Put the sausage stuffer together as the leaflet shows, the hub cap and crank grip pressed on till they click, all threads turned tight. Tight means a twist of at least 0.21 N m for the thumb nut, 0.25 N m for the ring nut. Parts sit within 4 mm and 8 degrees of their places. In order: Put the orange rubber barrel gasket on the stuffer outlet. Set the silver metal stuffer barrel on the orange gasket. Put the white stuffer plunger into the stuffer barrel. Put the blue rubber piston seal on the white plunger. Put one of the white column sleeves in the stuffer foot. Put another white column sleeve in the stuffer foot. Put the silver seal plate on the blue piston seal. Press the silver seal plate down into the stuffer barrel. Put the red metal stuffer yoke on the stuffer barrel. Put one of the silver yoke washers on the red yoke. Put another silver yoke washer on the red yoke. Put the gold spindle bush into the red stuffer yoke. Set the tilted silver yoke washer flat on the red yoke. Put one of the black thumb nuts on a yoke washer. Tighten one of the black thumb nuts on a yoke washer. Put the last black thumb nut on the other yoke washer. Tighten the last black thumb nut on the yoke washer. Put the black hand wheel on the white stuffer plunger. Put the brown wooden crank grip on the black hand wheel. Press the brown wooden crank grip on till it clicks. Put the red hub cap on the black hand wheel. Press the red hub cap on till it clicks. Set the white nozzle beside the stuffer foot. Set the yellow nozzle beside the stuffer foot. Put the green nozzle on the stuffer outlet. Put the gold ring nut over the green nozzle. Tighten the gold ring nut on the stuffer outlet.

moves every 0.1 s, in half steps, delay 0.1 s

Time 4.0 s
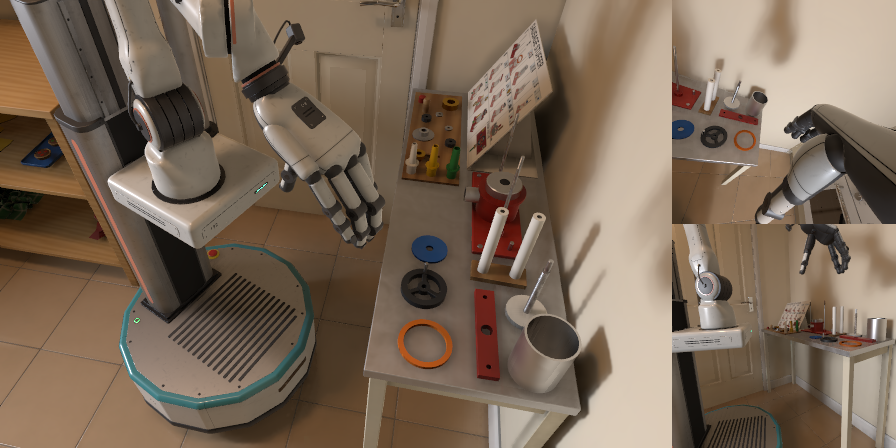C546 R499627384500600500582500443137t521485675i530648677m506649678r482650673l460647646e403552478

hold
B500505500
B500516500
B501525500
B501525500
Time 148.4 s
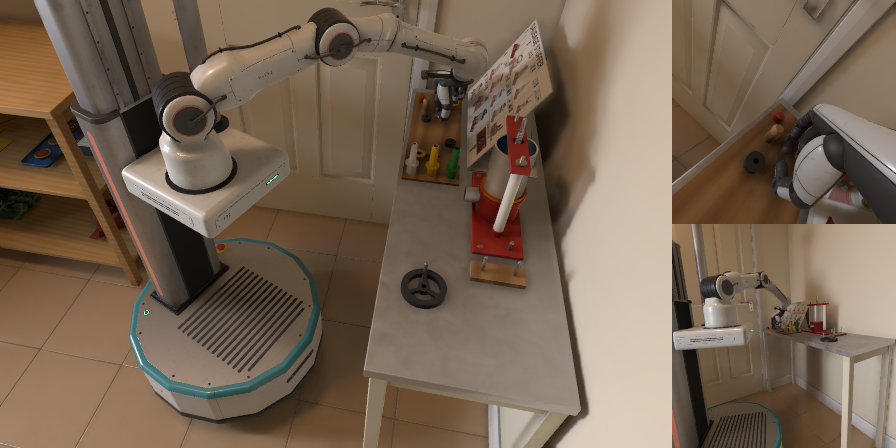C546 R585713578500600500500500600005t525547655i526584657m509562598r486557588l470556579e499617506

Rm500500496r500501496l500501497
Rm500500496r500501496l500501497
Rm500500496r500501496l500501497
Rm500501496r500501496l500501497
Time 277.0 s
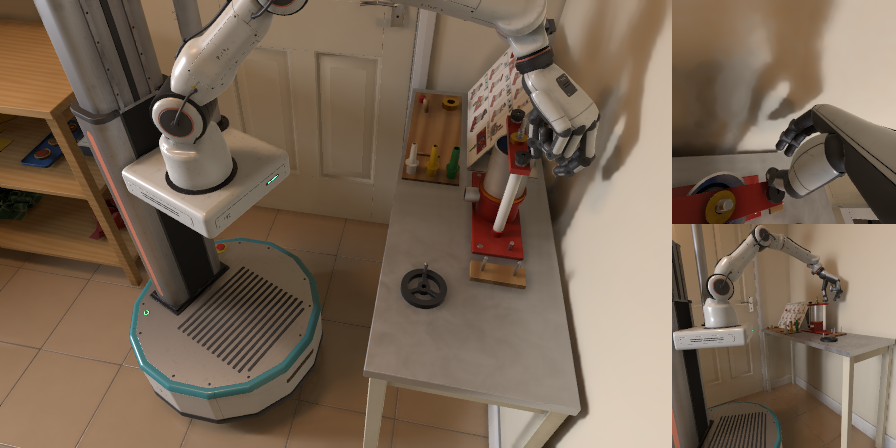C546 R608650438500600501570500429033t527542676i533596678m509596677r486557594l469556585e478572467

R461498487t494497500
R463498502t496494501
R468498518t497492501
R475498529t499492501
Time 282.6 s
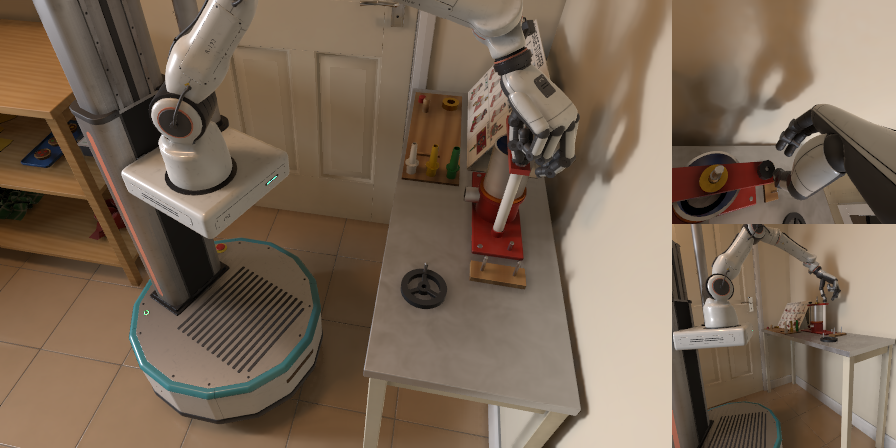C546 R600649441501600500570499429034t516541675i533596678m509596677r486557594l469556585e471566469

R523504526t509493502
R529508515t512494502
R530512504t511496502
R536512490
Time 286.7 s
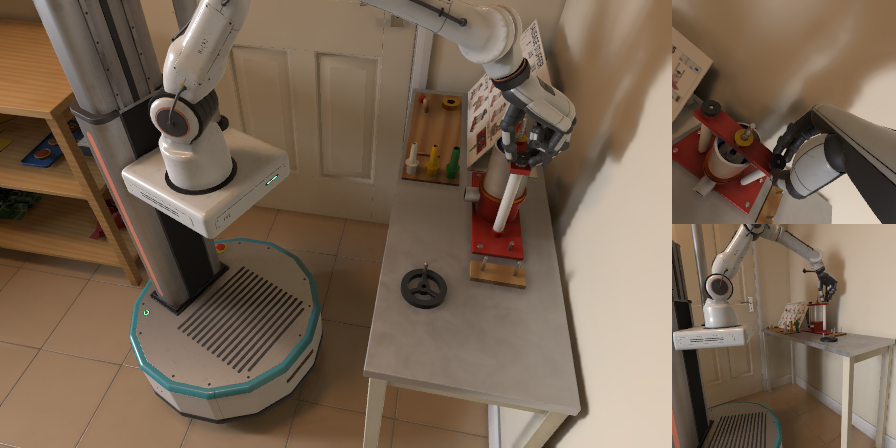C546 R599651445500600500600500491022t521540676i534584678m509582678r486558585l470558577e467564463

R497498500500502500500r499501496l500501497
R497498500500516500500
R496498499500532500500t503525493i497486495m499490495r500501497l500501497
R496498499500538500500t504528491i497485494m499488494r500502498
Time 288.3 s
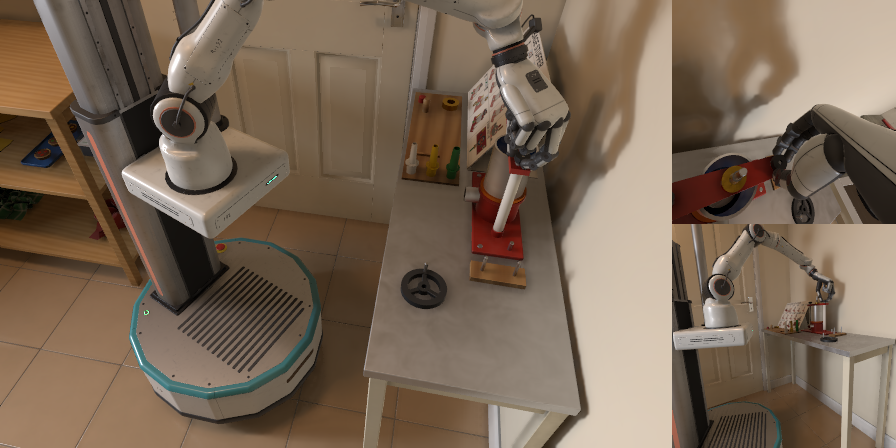C546 R599651446501600500550500413019t517542676i535582678m509582678r485561579l469560572e476570472

R494498498500538503500t514531490
R494498498502524501500
hold
hold
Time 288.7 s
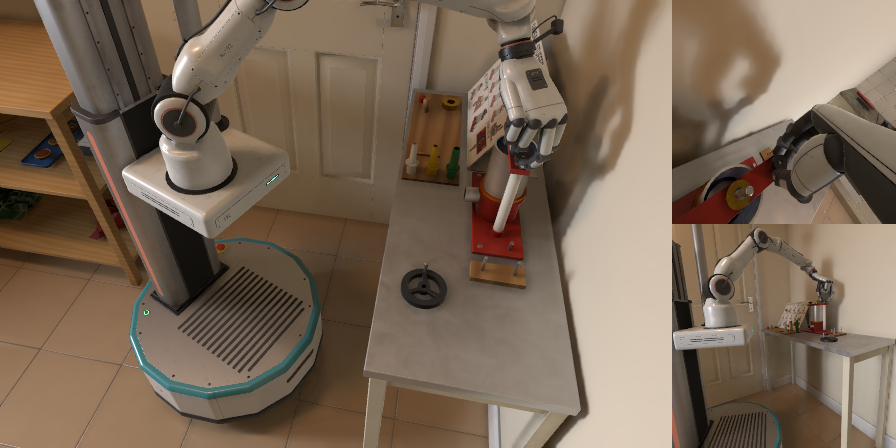C546 R599651446501600500531500405019t517542676i535582678m509582678r485561579l469560572e480573474

R494498498499518502500t515532490
R494498498499534502500
R493498499502540501500
R491498498502540501500
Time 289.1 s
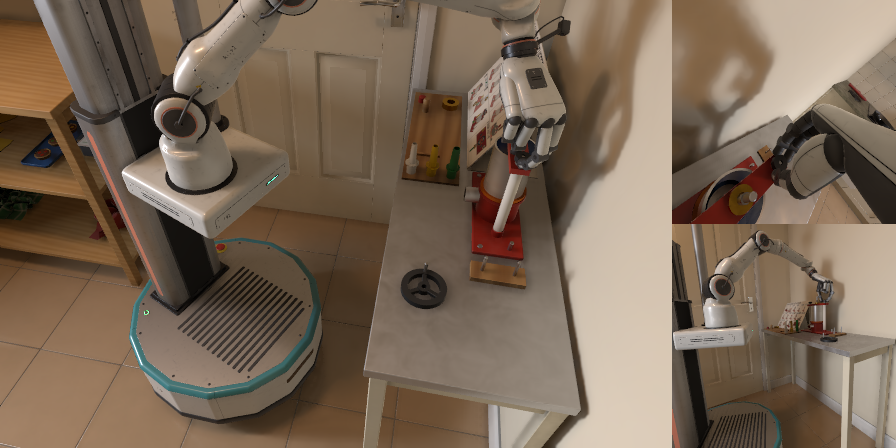C546 R599651446501600500517500401019t518542676i535582678m509583678r485561579l469560572e485578475

R493498499500540503500t515532489i495483493m499484492
R493498499500542503500
R491498498502542501500
R491496498502538501500
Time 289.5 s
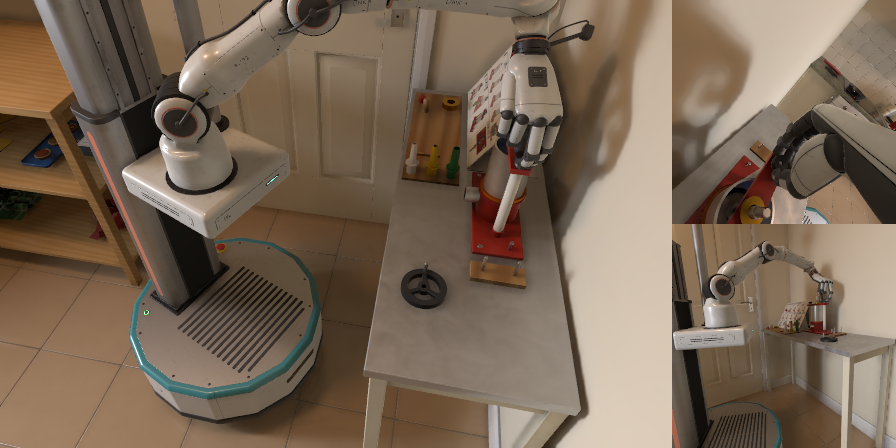C546 R599651446501600500488500401020t518541676i534582678m509583678r485561579l469560572e494590475

R493498499502524501500t517533488
hold
hold
Rt514525493i498487496m499488495
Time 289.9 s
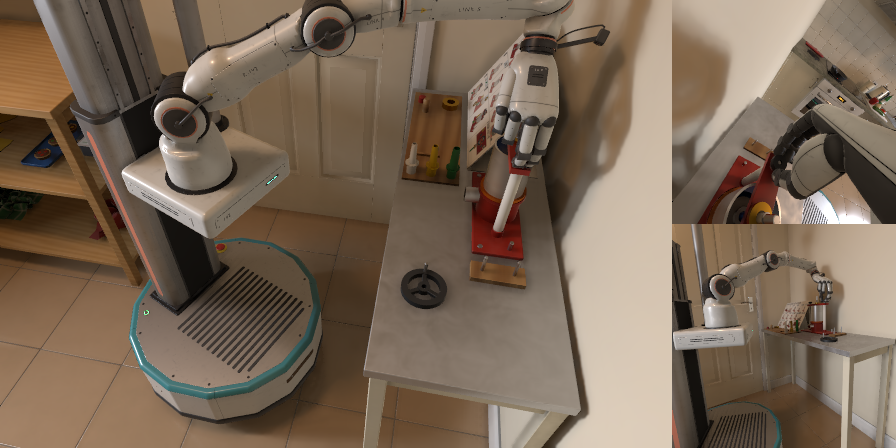C546 R598651445501600500475500403020t517541676i533583678m509582677r485561579l469560572e498596475

Rt505509499i499495499m500496499
R496498499500504500500t500499500i500501500m500501500
Rt500499500
Rt501499499i500502499m500502499
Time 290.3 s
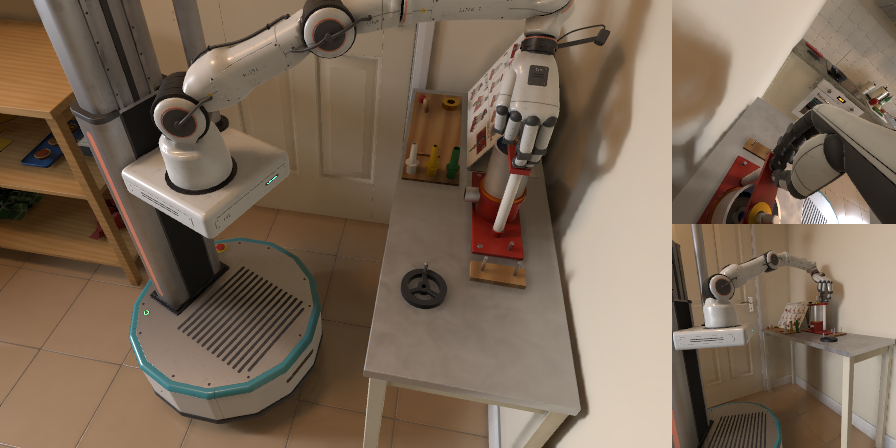C546 R598651445501600500474500403024t516539676i533584678m509584678r485561579l469560572e498597475

Rt501498500i500502500m500502500
Rt502496500i499507500m500507500r500499502l500499502
Rt503494500i500511500m500511500
Rt503497500r500497508l501497507
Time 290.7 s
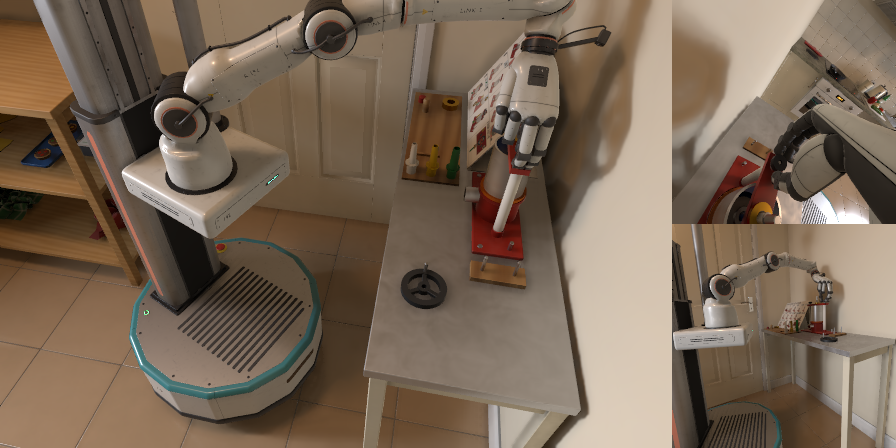C546 R598651446500600500474500404032t518536676i533589678m509589678r486560580l468559573e498597475

Rt503501500r500498506l502496506
Rt502503500l501498507
Rr500498505l501500505
hold
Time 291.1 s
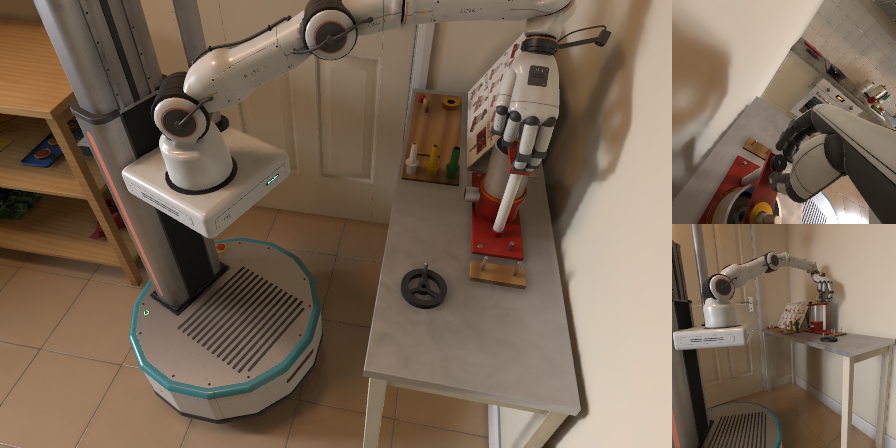C546 R598651445500600500474500404039t521536676i533596678m509596677r486558587l469555581e498597475

Rr500500503l501500503
Rr500501502
Rr500501502
Rr500500502
R494498501
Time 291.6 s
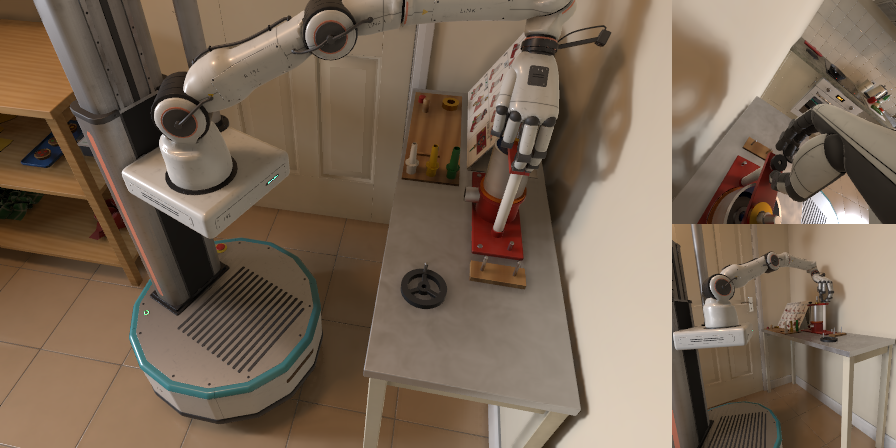C546 R598651445500600500474500404039t521536676i534596678m509596677r486557593l470556585e498597475

hold
hold
hold
R496472499
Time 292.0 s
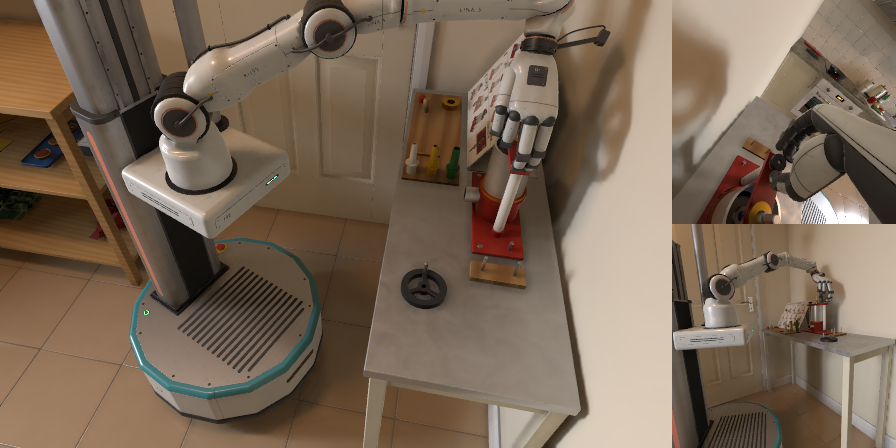C546 R598651446500600500474500404039t521536676i534596678m509596677r486557594l470556585e498597475

R491450498t500496500i500504500m500504500
R473450489500506500500t500491500i500510500m500510500
R451470474500512500500t500486500i500514500m500514500
R430478463500514500500t500484500i500516500m500516500
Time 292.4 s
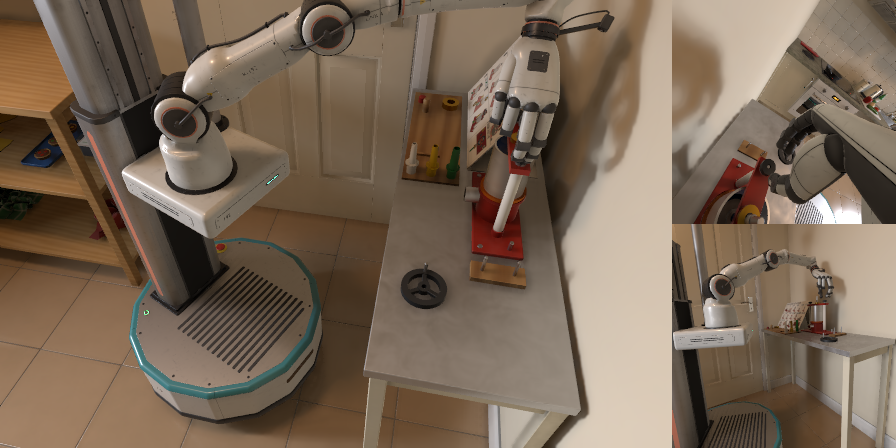C546 R593643443501600500469500405058t521527676i534606678m509606678r486557594l470556585e495591474

R415478456500514500500t500483500i500516500m500517500
R412484451500516500500t500483500i500517500m499517500
R411494445500520503500t500483500i500517500m499517500
R417512440500522503500m500511500
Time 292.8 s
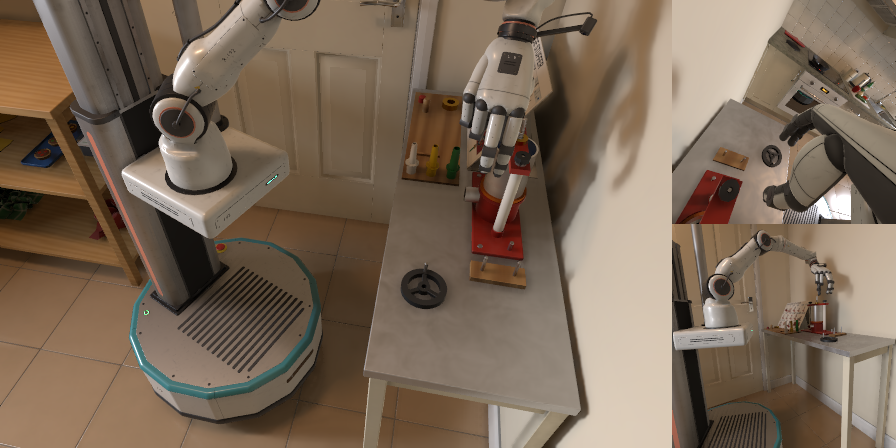C546 R575640432501600501458501409103t521505676i534629678m509629678r486557594l470556585e480573470

R425530436499524502500
R434548435500528503500
R444560435500526503500
R449566439499522502500
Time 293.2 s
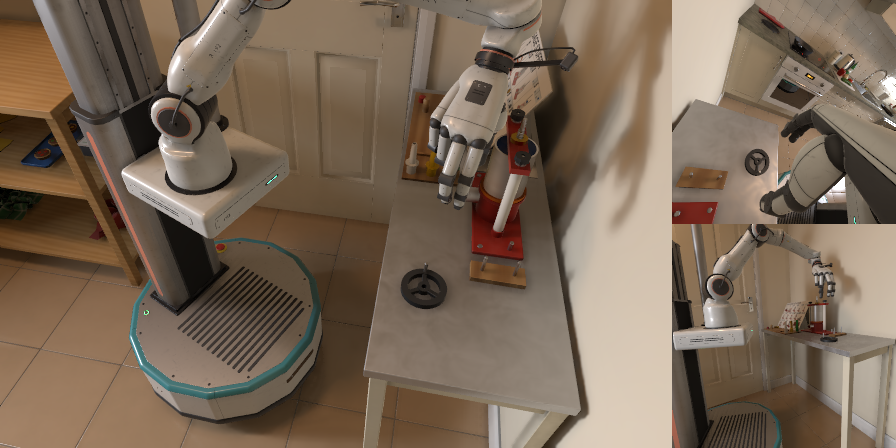C546 R561650418501600501442501419114t521499676i534634678m509634678r486557594l470556585e475569464

R446566445499516502500
R451574456499508502500
R462586467
R473596479
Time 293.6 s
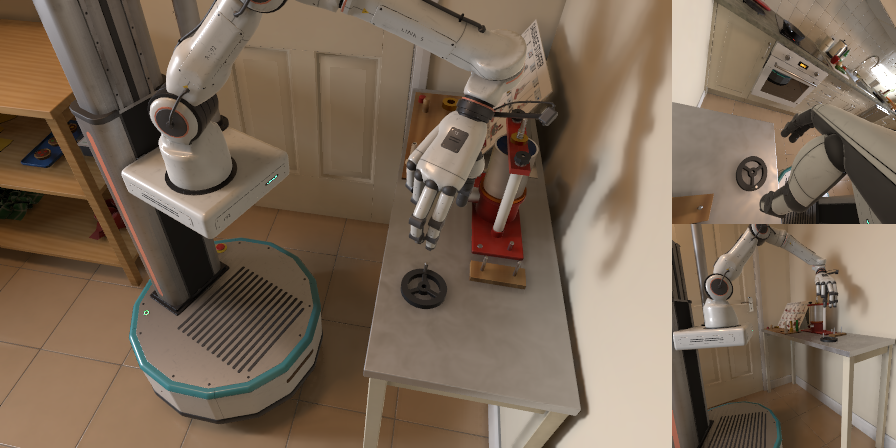C546 R552667409501600501436501423114t521499676i534634678m509634678r486557594l470556585e474569460

R481598488
R487600494
R491598495
R494592498
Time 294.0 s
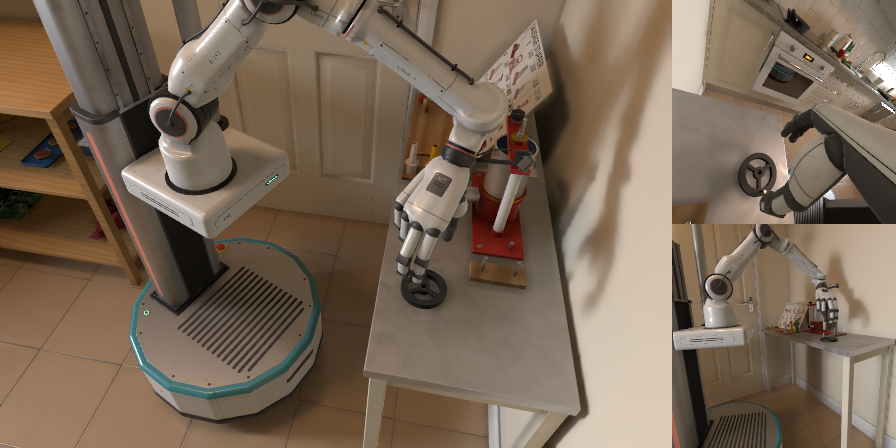C546 R549689406500600500436500423114t521499676i534634678m509634678r486557594l470556585e479574458

R496578499
R497546500
hold
hold
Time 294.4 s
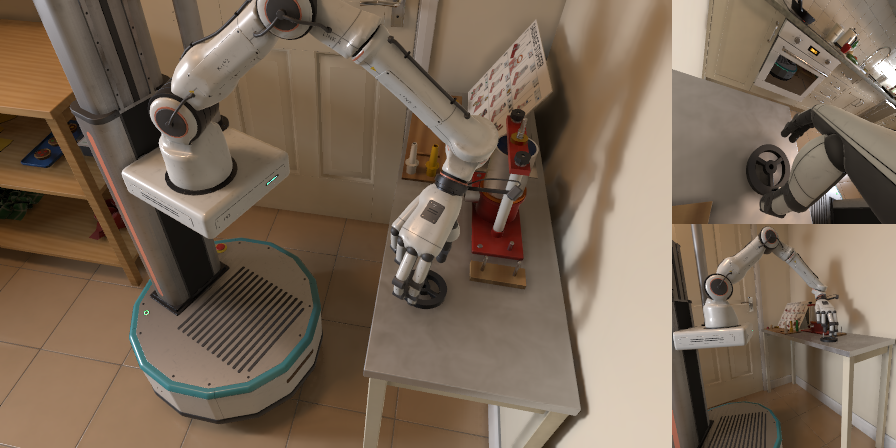C546 R549701406500600500436500423114t521499676i534634678m509634678r486557594l470556585e483578457

hold
R498498499
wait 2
R500498500
hold
R498500499
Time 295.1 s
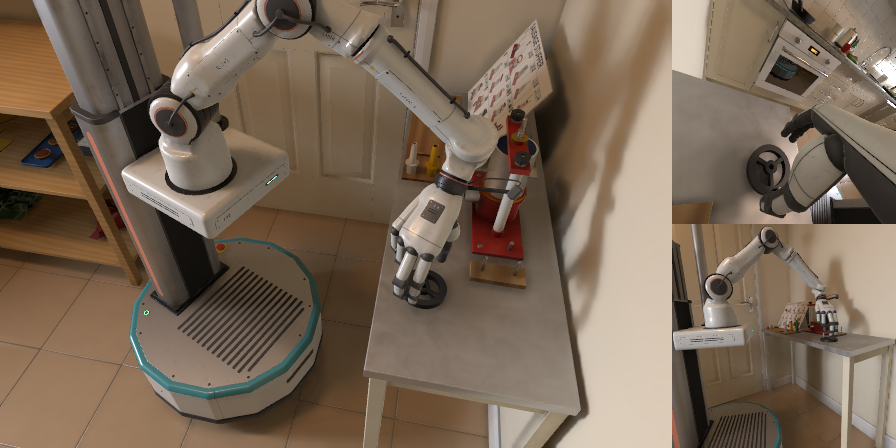C546 R549701406500600500436500423114t521499676i534634678m509634678r486557594l470556585e483579457

hold
hold
R497514500
R497532500
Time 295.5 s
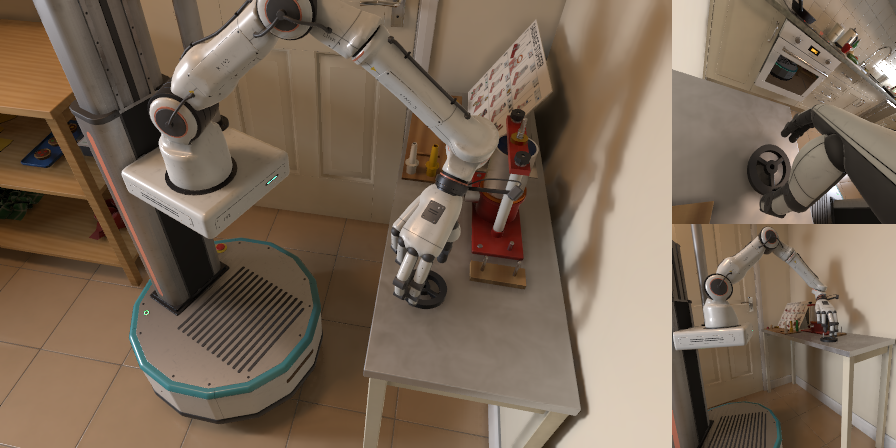C546 R549701406500600500436500423114t521499676i534634678m509634678r486557594l470556585e484579456

R500540500500502500500
R500532500
R497518500
R497504500
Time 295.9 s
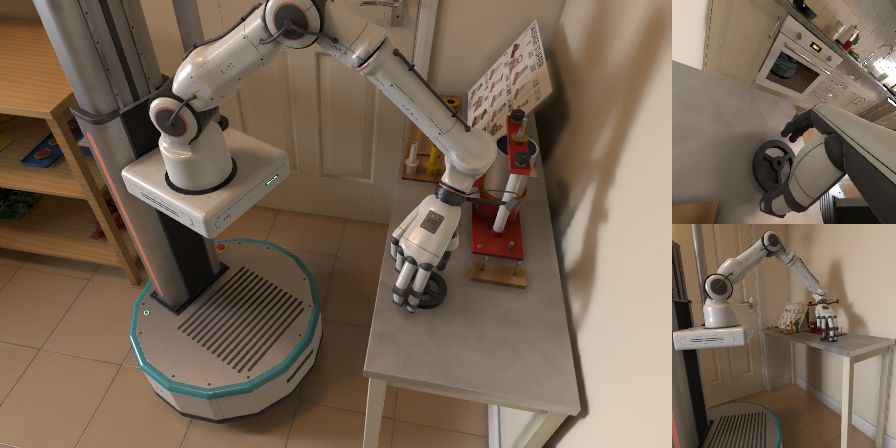C546 R549708406500600500435500424114t521499676i534634678m509634678r486557594l470556585e486583456

hold
Rt500505500i500497500m500497500
Rt500507500i500495500m500495500
Rt500507500i500495500m500495500
Rt500506500i500495500m500495500
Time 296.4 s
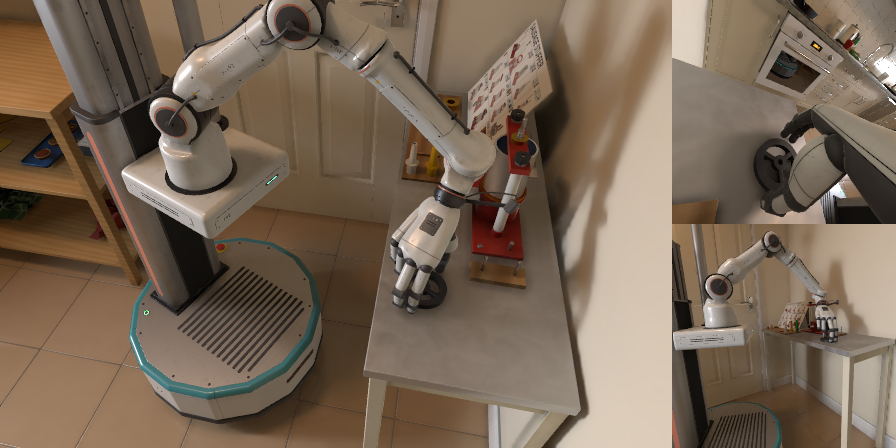C546 R549709406500600500435500424104t521505676i534630678m509630678r486557594l470556585e487583456

Rt500506500i500495500m500495500
Rt500506500i500495500m500495500
Rt500505500i500495500m500495500
Rt500505500i500498500m500498500
Rt501515500i500494500m500494499r500501497l500500497
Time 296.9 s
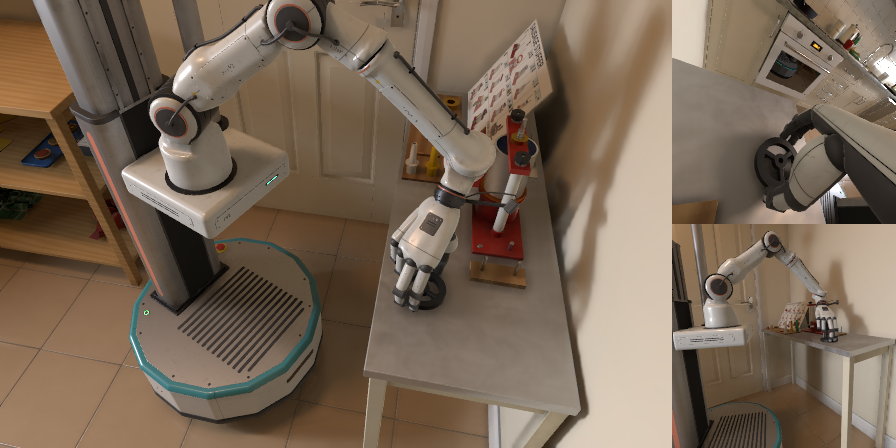C546 R549709406500600500435500424094t521510676i534624678m509625678r486557594l470556585e487583456

Rt501525499i499489500m500490499r500500496l501500496
Rt501527498i499488500m500488499r500500496
Rt501527498i499486500m500486499r500500496l501501496
Rr500500496
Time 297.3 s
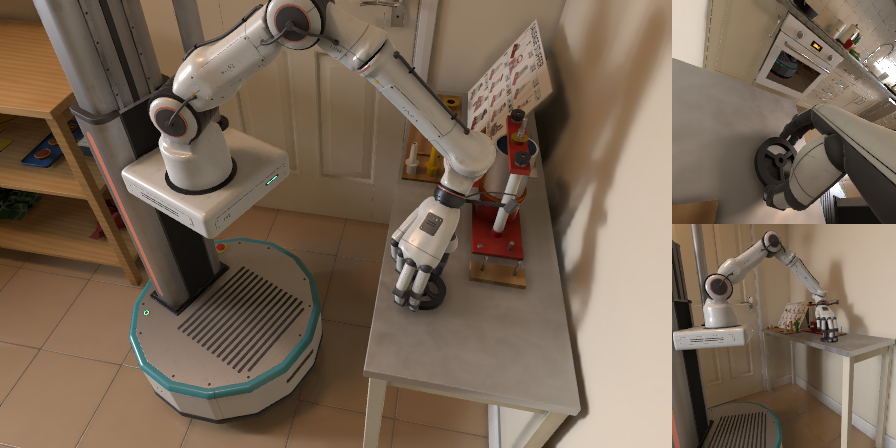C546 R549709406500600500435500424091t521512676i534624678m509625678r486557589l470556580e487583456

R498486499r500501496l501501497
R497474500t502527498r500501496l500501497
R497468500
R497470500r500501496l500501497
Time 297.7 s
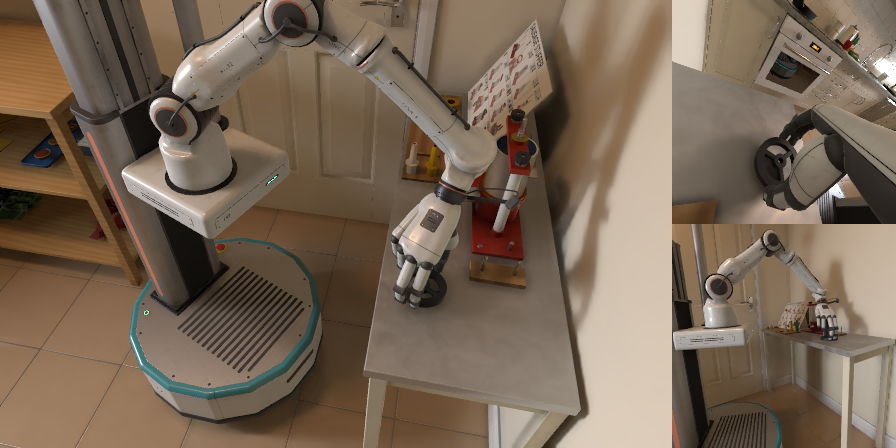C546 R549705406500600500435500424091t521512677i534624678m509624678r486558584l470557576e485581456

R498480499
Rr499501497l500501497
hold
Rr499502499l500501499
R499492502500498500500
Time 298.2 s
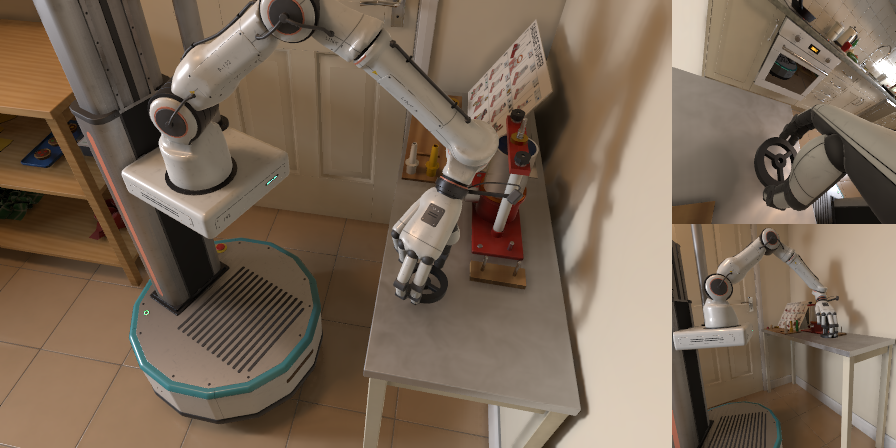C546 R549703406500600500435500424091t521511677i534624678m509624678r486559580l469559573e484580456

R505466507500488500500
R514438514501476498500r500502499
R525418523501468498500
R535412530500464500500
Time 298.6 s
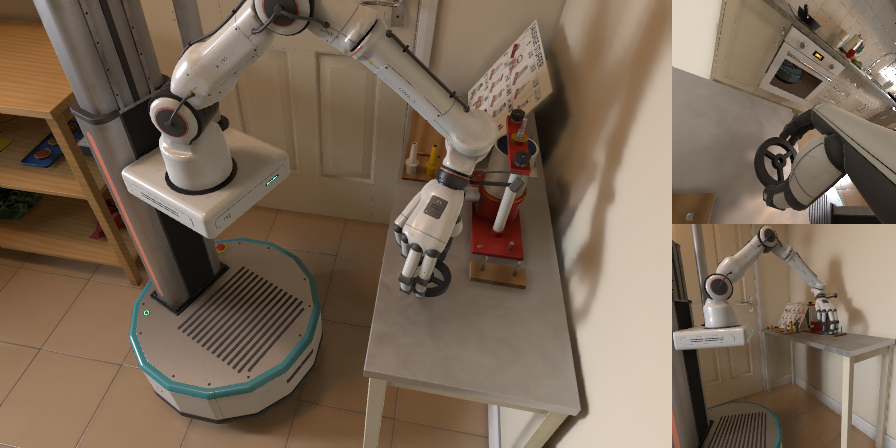C546 R552694409501600501445501416091t521512677i534624678m509624678r486561580l469559573e479574459

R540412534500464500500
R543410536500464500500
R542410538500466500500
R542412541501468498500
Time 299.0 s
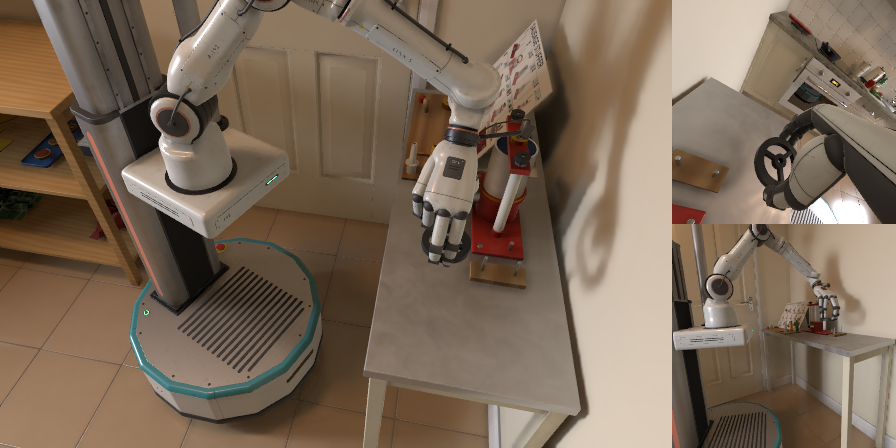C546 R560677415500600500467500406091t521511677i534624678m509624678r486561579l469559572e473569464

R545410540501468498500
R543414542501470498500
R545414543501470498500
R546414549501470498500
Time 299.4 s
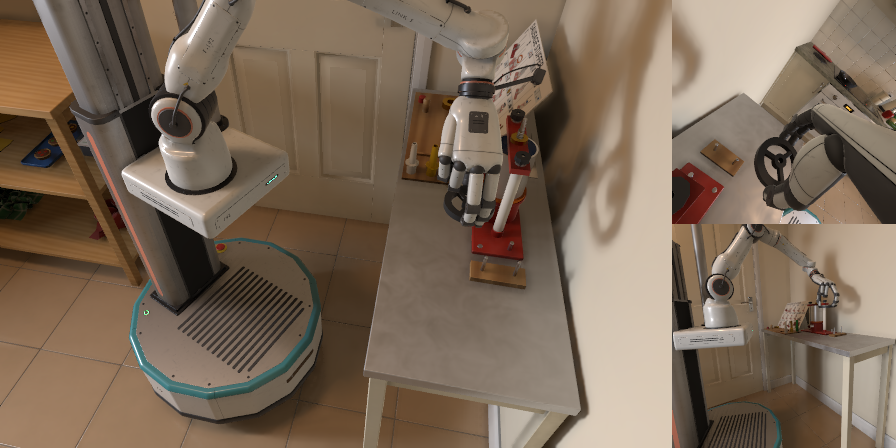C546 R571656426500600501493501400091t521511677i534624678m509624678r486561579l469559572e468564468

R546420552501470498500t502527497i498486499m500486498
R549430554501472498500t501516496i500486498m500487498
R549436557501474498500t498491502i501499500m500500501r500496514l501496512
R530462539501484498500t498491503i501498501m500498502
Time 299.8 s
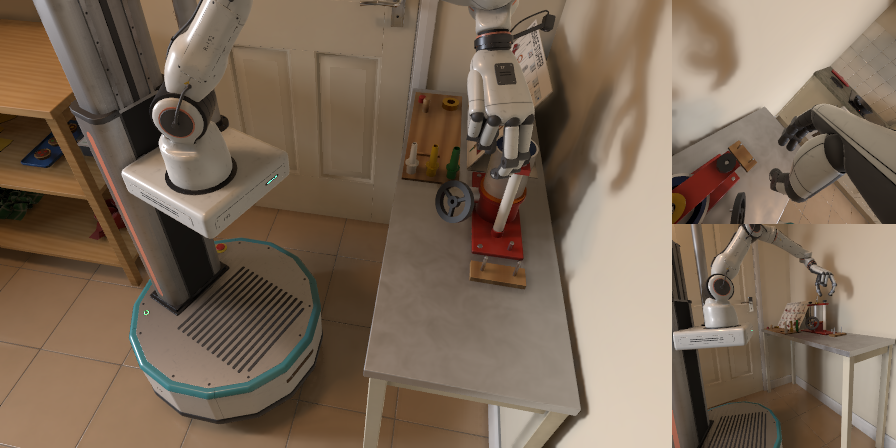C546 R582640437500600501515501401039t523544673i533603677m509604676r486561580l469559573e469565472

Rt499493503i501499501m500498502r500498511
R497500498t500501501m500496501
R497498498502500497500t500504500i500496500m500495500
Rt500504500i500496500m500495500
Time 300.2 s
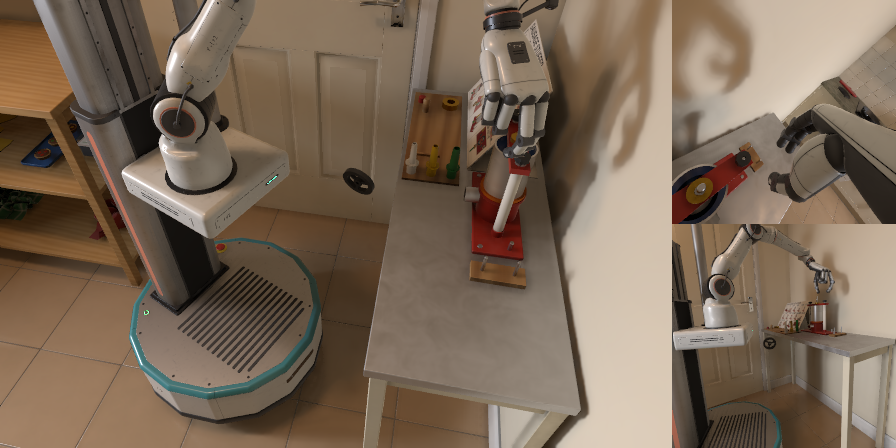C546 R585637441500600501520501402048t522534677i534603678m509604678r486557594l469555584e469565472

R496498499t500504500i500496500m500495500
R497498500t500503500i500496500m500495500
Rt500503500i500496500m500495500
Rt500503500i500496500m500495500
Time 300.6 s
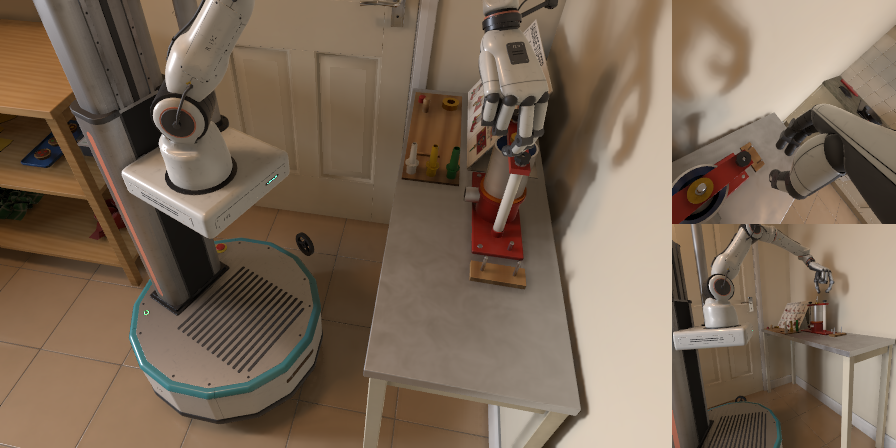C546 R585637441501600502520502402037t522539677i534597678m509597678r486557594l469555584e469565472

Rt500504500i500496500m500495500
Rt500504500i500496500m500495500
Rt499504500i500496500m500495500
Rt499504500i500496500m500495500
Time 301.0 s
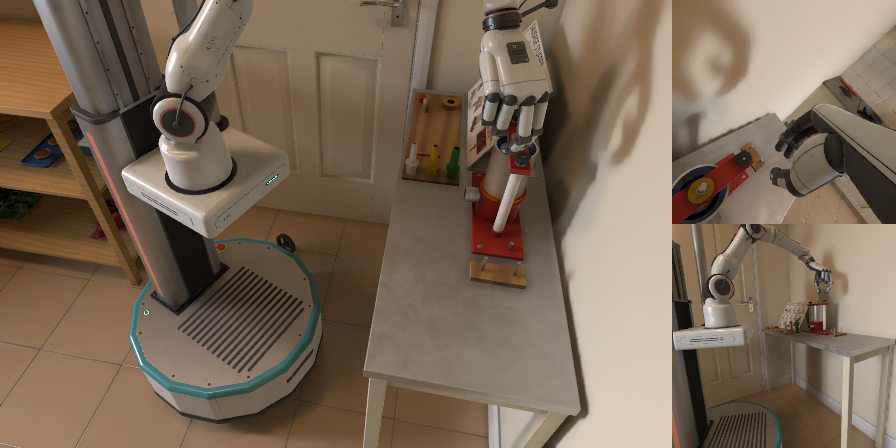C546 R585637441501600502520502402026t522544677i534592678m509590678r486557594l469555584e469565472

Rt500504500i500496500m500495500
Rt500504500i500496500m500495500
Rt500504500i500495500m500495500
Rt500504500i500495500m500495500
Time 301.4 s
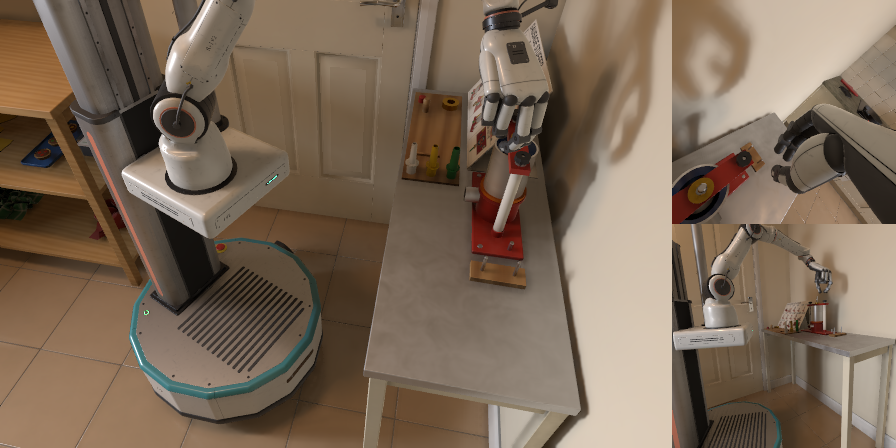C546 R585637441501600502520502402017t521548677i534588678m509584678r486557594l469555584e469565472

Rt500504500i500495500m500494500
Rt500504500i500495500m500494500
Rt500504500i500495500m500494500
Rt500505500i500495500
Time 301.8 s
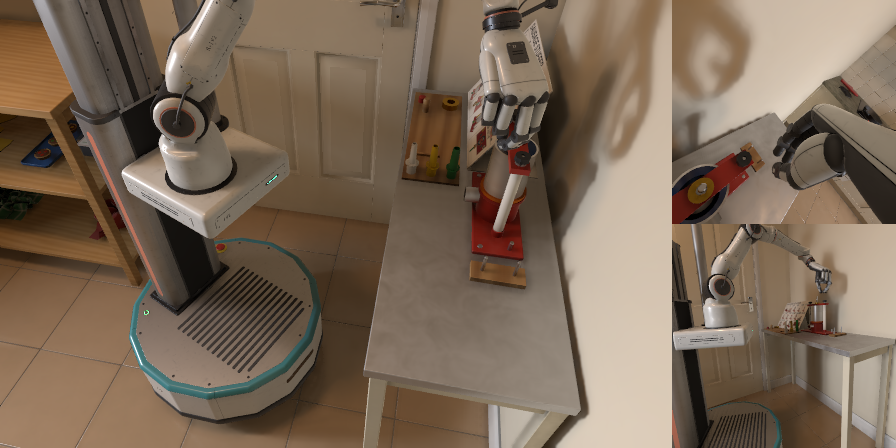C546 R585637441501600502520502402004t522554677i534580678m509576678r486557594l469555584e469565472

Rt500505500i500495500
R496498502t500498500i500501500m500505500
R490506525t500491500i500508500m500511500
R482518555500498500500t500485500i500514500m500516500
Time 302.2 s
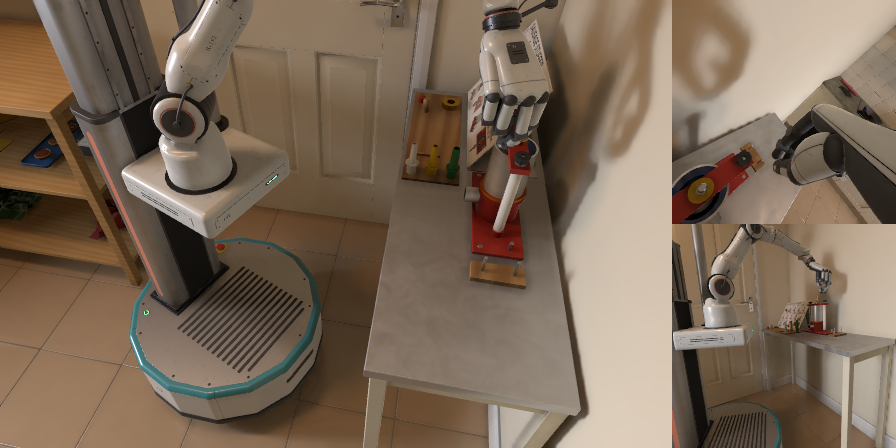C546 R585637441501600502520502402000t522557677i534576678m509575678r486557594l469555584e469565472

R475528580500490500500t500483500i500516500m500517500
R469532590500484500500t500483500i500517500m500517500
R466534598500482500500t500483500i500517500m500517500
R464534597500480500500t500483500i500517500m500517500
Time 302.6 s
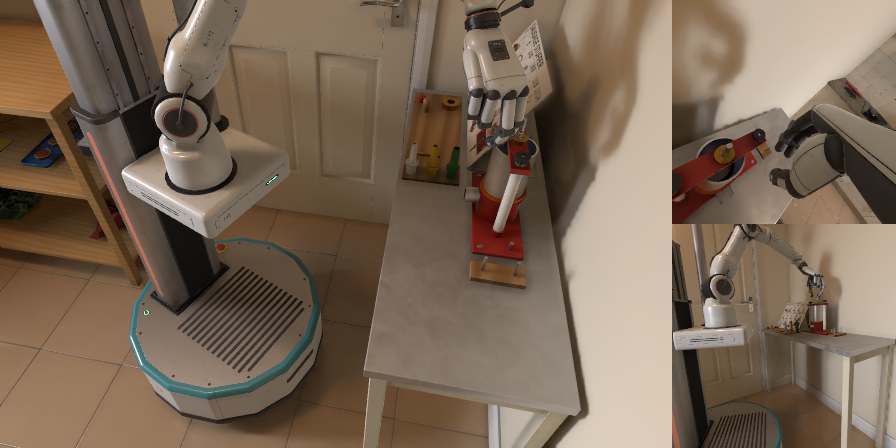C546 R579643460501600502528501404043t522535677i534598678m509599678r486557594l469555584e462561478

R463534598500476500500t500482500i500517500m500517500
R460530599500472500500t500482500i500517500m500516500
R460524596502470501500t500483500i500517500m500516500
R457524596503470500500t500484500i500516500m500515500
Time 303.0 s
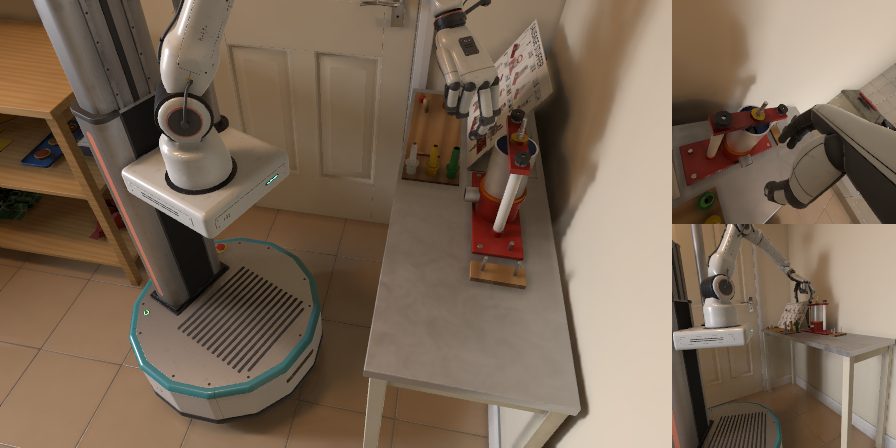C546 R572651481501600500546500411088t522512677i534621678m509621678r486557594l469555584e454558482

R456522595503468500500
R453524595502466501500
R453526595502466501500
R456528595503468500500
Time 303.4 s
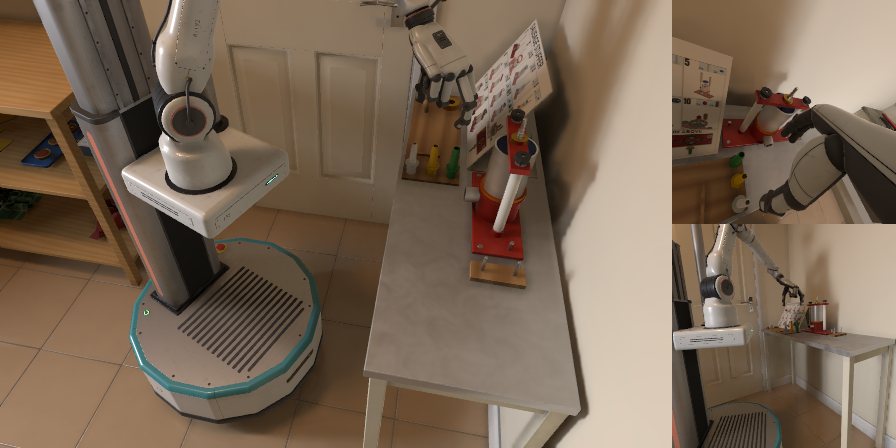C546 R562657502500600500567500425114t521499677i534634678m509633678r486557594l469555584e446555485

R457530593503472500500
R457534593502474501500
R461538591502474501500
R461542591502474501500
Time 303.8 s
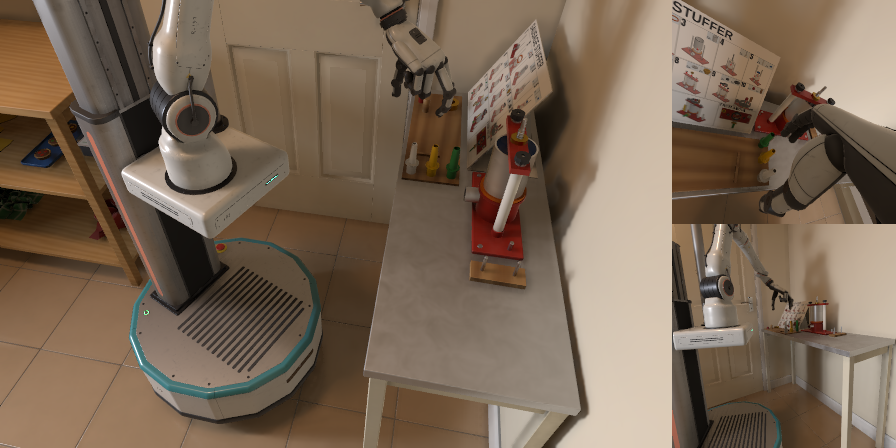C546 R553664523501600500581499441114t521499677i534634678m509634678r486557594l469555584e444555489

R462544590503476500500
R463546588503478500500
R468544576502478501500
R476538560502480501500
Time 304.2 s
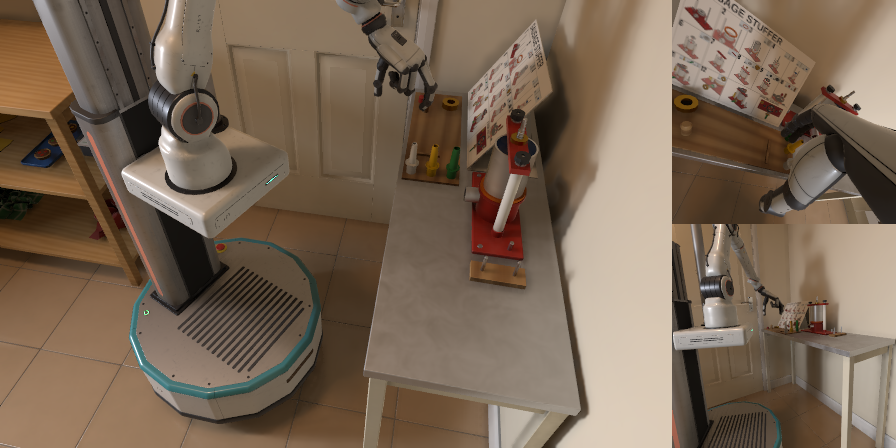C546 R545674543501600500590499456114t521499677i534634678m509634678r486557594l469555584e445557495

R486522534503488500500
R496506512
hold
R501498496502500501500
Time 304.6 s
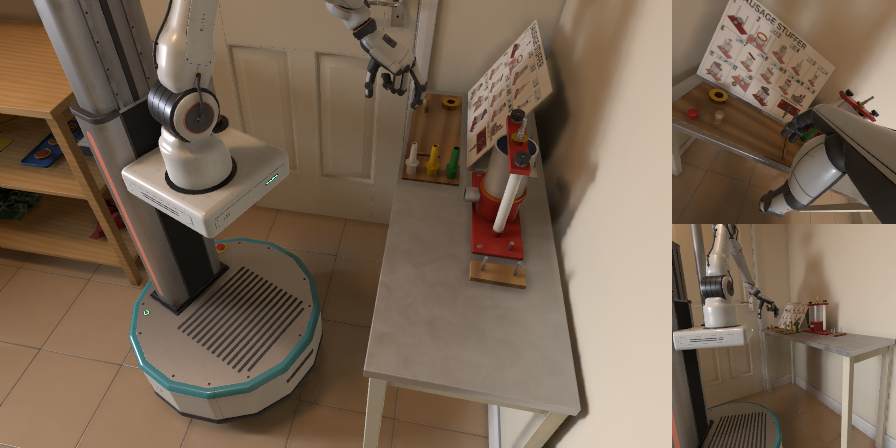C546 R542678549501600500593499464114t521499677i534634678m509634678r486557594l469555584e446558497

hold
hold
hold
B500498505
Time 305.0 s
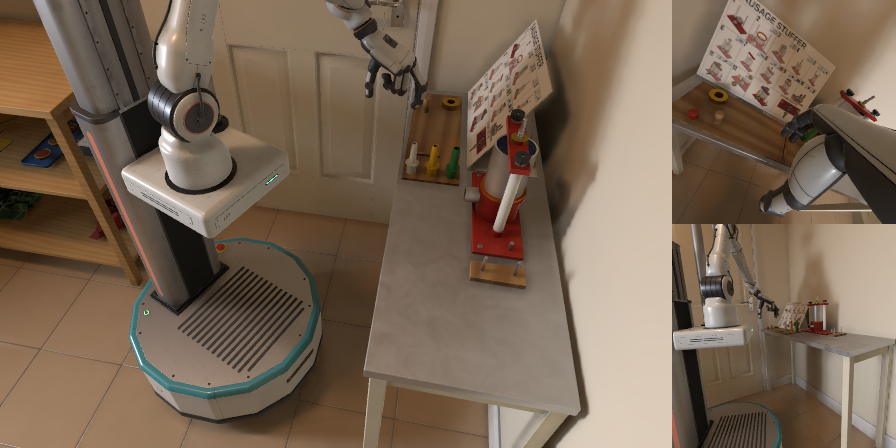C546 R542678549500600500593500464114t521499677i534634678m509634678r486557594l469555584e446558497

B500494514
R498498499 B500490525
B500485536
B501481545
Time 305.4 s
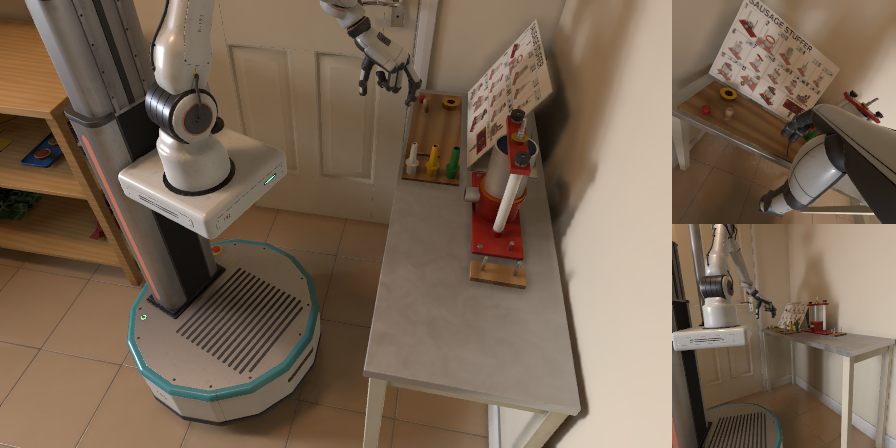C546 R535678555500600501596500470114t521499677i534634678m509634678r486557594l469555584e442557496

B501478553
B501475561
B501472568
B502470574
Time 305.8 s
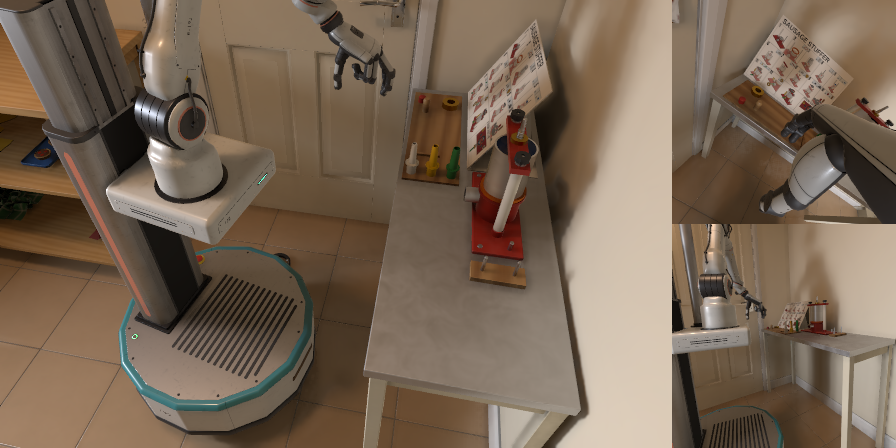C546 R517678566500600500599500485114t521499677i534634678m509634678r486557594l469555584e436558494

B502469576
B503468578
B502468580
B502468579
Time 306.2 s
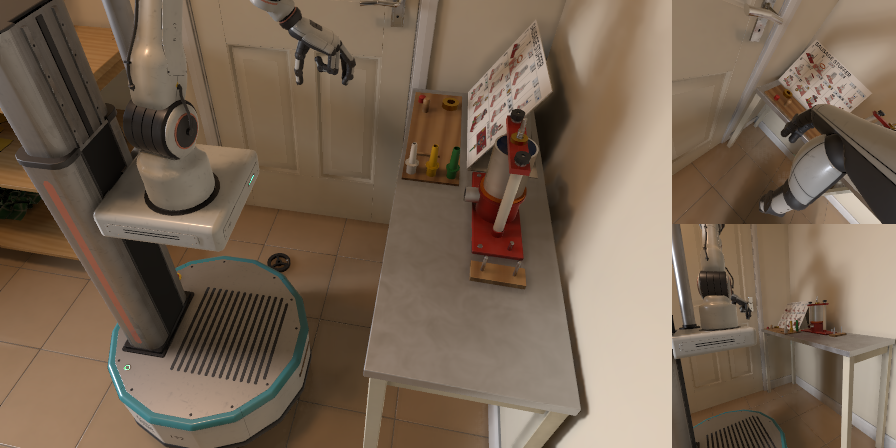C546 R484678578500600500599500512114t521499677i534634678m509634678r486557594l469555584e424558486

B502470574
R501500498 B502471571
B501474563
B501477557
